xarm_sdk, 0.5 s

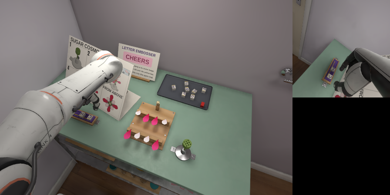R 521 221 1013, 2 1 -100, 3 100 1, 25, tips 21 33 176, 21 99 178, 9 62 106, -14 58 94, -30 55 85. Base. Camera 194 -188 1634, 58 23 -78, 37 -93 0
arm.set_servo_cartesian([520.8, 220.7, 1013.3, 179.4, 0.9, 178.3])
arm.set_gripper_position(159)
arm.move_thumb(21.0, 33.5, 176.2)
arm.move_index(21.5, 98.6, 178.1)
arm.move_middle(9.0, 61.8, 105.8)
arm.move_ring(-14.3, 57.6, 93.8)
arm.move_little(-30.5, 55.3, 84.6)
base.move(0.0, 0.0, 0.0)

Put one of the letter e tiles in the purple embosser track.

arm.set_servo_cartesian([562.3, 117.8, 1076.1, 180.1, 0.2, 176.8])
arm.set_gripper_position(158)
arm.move_thumb(21.1, 33.3, 176.2)
arm.move_index(20.8, 98.5, 178.1)
arm.move_middle(9.1, 61.3, 105.0)
arm.move_ring(-14.4, 57.7, 92.9)
arm.move_little(-29.8, 55.5, 84.1)
